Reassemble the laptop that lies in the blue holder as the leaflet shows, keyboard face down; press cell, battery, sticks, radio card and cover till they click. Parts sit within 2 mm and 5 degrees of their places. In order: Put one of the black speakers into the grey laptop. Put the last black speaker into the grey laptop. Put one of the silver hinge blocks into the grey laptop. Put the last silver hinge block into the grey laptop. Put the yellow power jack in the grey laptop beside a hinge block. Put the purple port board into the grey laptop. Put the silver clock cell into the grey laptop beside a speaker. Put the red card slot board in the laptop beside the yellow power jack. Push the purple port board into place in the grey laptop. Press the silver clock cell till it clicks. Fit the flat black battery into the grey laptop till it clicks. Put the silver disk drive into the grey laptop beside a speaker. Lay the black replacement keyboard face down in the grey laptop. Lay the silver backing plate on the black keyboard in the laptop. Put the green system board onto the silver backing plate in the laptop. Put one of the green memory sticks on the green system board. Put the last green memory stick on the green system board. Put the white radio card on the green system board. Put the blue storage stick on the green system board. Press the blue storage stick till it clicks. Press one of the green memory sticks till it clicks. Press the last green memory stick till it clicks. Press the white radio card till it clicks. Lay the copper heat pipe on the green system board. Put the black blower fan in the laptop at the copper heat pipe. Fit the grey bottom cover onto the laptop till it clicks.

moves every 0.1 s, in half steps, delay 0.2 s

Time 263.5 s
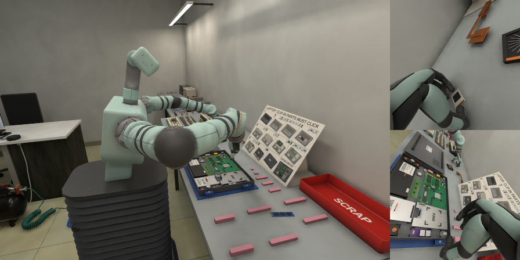C518 R535592439500600500536500593022t513515590i514563591m505536562e486544357 L550633617500600500401500514019t513483590i514440591m506463562e463565597

Rt500502500i500497500m500500499 Lt500496500i500505500
Rt501501500i500499500m500500501 Lt500499500i500501500
Ri500500499 Lt500497499i500503498m500500499
Ri500501500 Li501504498m500500497
Lt500496499i501506498
Li501506498m500500497
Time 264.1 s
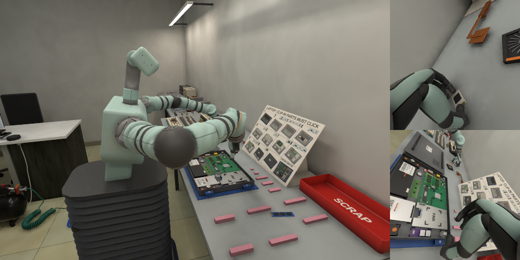C518 R535592439500600500536500593019t514517590i514561591m505536563e486544357 L550633617500600500401500514015t514481591i514443592m506463561e463565597

Lm500500497
hold
L498492499
L499482497t500496498m500500498
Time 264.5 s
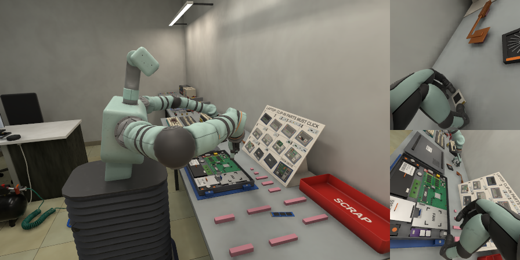C518 R535592439500600500536500593019t514517590i514562591m505536563e486544357 L550633617500600500401500513015t514481591i514443592m506463558e463565597

L498468489501502498500
L493454474501508498500
L489442449500516500500
L487434420500526500500
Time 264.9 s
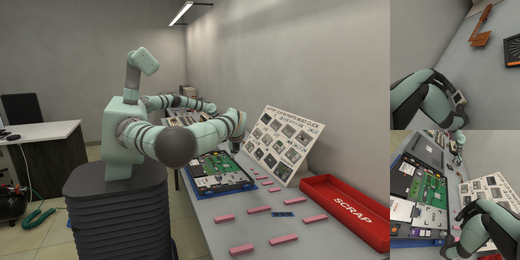C518 R535592439500600500536500593019t514517590i514562591m505536563e486544357 L550628616500600500401500515015t514481591i514443592m506463555e460560599

L484442396500534500500
L482464378499538502500
L481484369497542501500
L480492366497544501500
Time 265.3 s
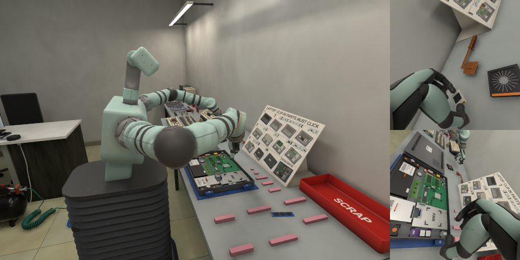C518 R535592439500600500536500593019t514517590i514562591m505536563e486544357 L547617597501600501407500536015t514481591i514443592m506463555e456551601

L480496366497544501500
L480498366497544501500e533502480
L480500364499544502500e540502474
L480498364500542500500e546506468
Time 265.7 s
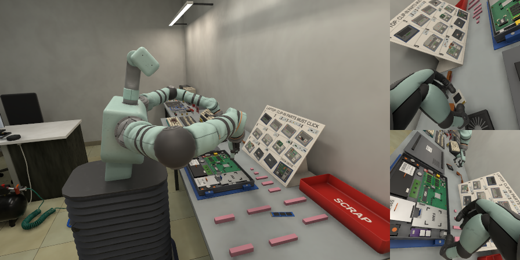C518 R535592439500600500536500593019t514517590i514562591m505536563e486544357 L544615571500600501420500560015t514481591i514443592m506463555e458551600

L480498364498542499500e550510463
L480500366498544499500e555514457
L481508375499542502500e557522451
L483514387499538502500e554524448
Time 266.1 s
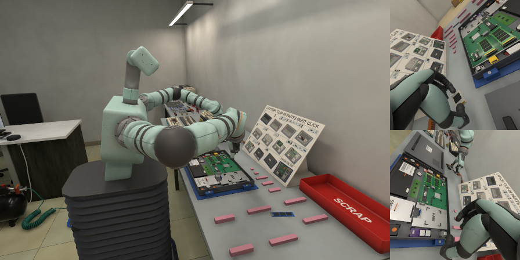C518 R535592439500600500536500593019t514517590i514562591m505536563e486543357 L540616541501600501444500583015t514481591i514443592m506463555e467551594

L484518406498530499500
L487514433498520499500
L491508462498512499500
L495502485
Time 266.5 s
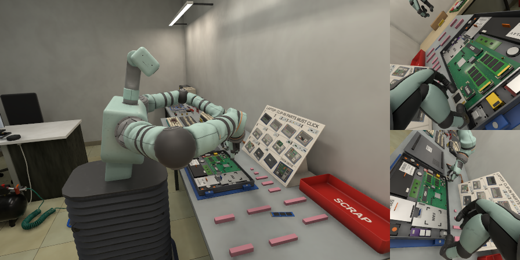C518 R535592439500600500536500593019t514517590i514562591m505536563e486544357 L537620514500600500472500596015t514481591i514443592m506463555e479556582

hold
hold
hold
hold
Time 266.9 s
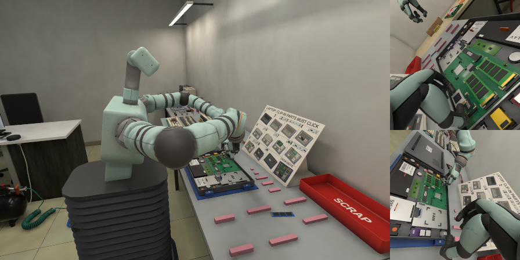C518 R535592439500600500536500593019t514517590i514562591m505536563e486544357 L536621511500600500475500597015t514481591i514443592m506463555e480557581

L499498504
R497496503
hold
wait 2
L497510501501500503500
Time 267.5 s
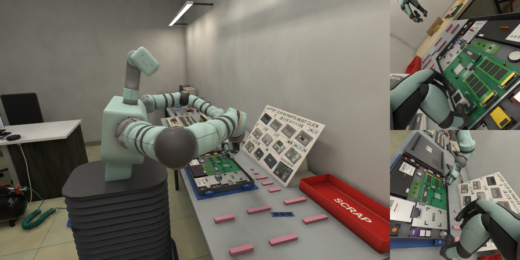C518 R535592439500600500536500593019t514517590i514562591m505536563e486544357 L536621511500600500475500597015t514481591i514443592m506463555e480557581

L497522501
L497524501501500503500
L497518501
L498510499
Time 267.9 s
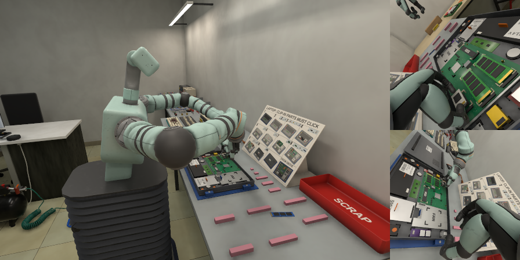C518 R535592439500600500536500593019t514517590i514562591m505536563e486544357 L536624511499600500475499597015t514481591i514443592m506463555e481559580

hold
hold
hold
L497496501t500498499i501503499
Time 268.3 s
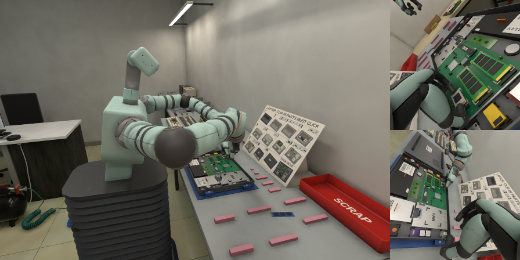C518 R535592439500600500536500593019t514517590i514562591m505536563e486544357 L536627511498600501475499597015t514481591i514443592m506463555e481561579

Lt500501500i500501500
Li500499500
Lt500502500i500498500
Lt499503500i499495500m500500501
Lt499505499i499492499m500500504
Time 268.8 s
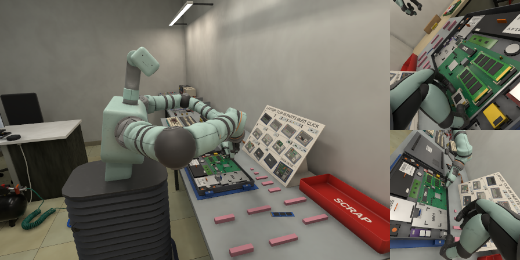C518 R535592439500600500536500593019t514517590i514562591m505536563e486544357 L536627511498600501475499597016t514482591i514443592m506463555e481560579

Lt499503499i499494499m500500505
Lm500500505
hold
Lm500500502
